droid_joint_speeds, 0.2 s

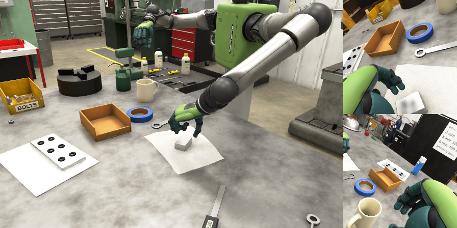R joints 71 63 -60 124 85 -49 20, 477 -119 1136, 8 37 -93, 70 64 32, 25, tips 15 27 124, 21 66 125, 4 67 126, -13 67 121, -28 70 110. L joints -47 111 13 84 -15 44 104, 494 456 964, -6 -19 -98, -74 67 -8, 47, tips 15 -16 124, 24 -78 126, 6 -78 125, -10 -40 66, -21 -39 59. Camera 799 1168 1398, -30 -85 -43, -94 33 1

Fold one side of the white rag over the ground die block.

[0.00, 0.00, 0.00, 0.00, 0.00, 0.00, 0.00, 0.74, 0.000, 0.000, 0.000, 0.000, 0.000, 0.000, 0.000, 0.000, 0.000, 0.000, 0.000, 0.000, 0.000, 0.000, 0.000, 0.87, -0.07, -0.80, 0.39, -0.31, -0.55, 0.65, 0.50, 0.000, 0.000, 0.000, 0.000, 0.000, 0.000, 0.000, 0.000, 0.000, 0.000, 0.000, 0.000, 0.000, 0.000, 0.000]
